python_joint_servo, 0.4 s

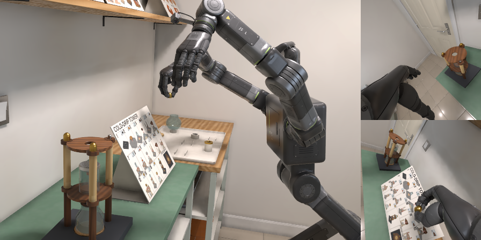R joints 123 12 -78 74 86 -82 37, 554 38 352, 4 1 -100, 89 46 4, 9, tips 16 34 124, 24 59 125, 6 57 125, -10 43 56, -22 42 51. L joints 150 40 -110 51 74 -108 55, 519 480 467, 0 0 -100, -47 -88 0, 96, tips 15 12 123, 21 -106 124, 4 -106 125, -13 -107 122, -28 -104 102. Torso joints 204. Base. Camera 579 1514 597, -5 -97 -23, -100 4 6
right.servo_j([2.149, 0.215, -1.360, 1.284, 1.497, -1.432, 0.646])
right.gripper.move(0.009)
right.move_thumb(0.016, 0.034, 0.124)
right.move_index(0.024, 0.059, 0.125)
right.move_middle(0.006, 0.057, 0.125)
right.move_ring(-0.010, 0.043, 0.056)
right.move_little(-0.022, 0.042, 0.051)
left.servo_j([2.612, 0.705, -1.922, 0.890, 1.295, -1.893, 0.953])
left.gripper.move(0.096)
left.move_thumb(0.015, 0.012, 0.123)
left.move_index(0.021, -0.106, 0.124)
left.move_middle(0.004, -0.106, 0.125)
left.move_ring(-0.013, -0.107, 0.122)
left.move_little(-0.028, -0.104, 0.102)
torso.move(0.204)
base.move(0.000, 0.000, 0.000)

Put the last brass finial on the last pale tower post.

right.servo_j([2.150, 0.215, -1.360, 1.284, 1.498, -1.433, 0.647])
right.gripper.move(0.000)
right.move_thumb(0.017, 0.051, 0.117)
right.move_index(0.022, 0.050, 0.121)
right.move_middle(0.006, 0.048, 0.121)
right.move_ring(-0.011, 0.043, 0.056)
right.move_little(-0.021, 0.041, 0.051)
left.servo_j([2.613, 0.706, -1.922, 0.891, 1.295, -1.894, 0.953])
base.move(0.032, 0.082, 0.000)
